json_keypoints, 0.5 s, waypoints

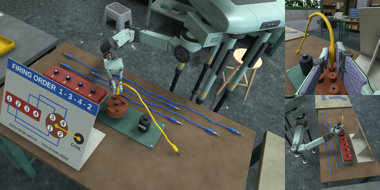R 692 178 1037, 16 98 -10, 99 -16 0, 14. Base. Camera 920 763 1742, -34 -56 -76, -91 38 13
{"arm": {"points": [672.9, 59.7, 1048.5, 675.4, 180.3, 1036.8, 709.4, 174.7, 1036.6]}, "base": [0.0, 0.0, 0.000]}

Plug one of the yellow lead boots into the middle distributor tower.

{"arm": {"points": [668.4, 60.8, 1040.4, 683.4, 180.1, 1033.7, 703.1, 176.0, 1033.8]}}
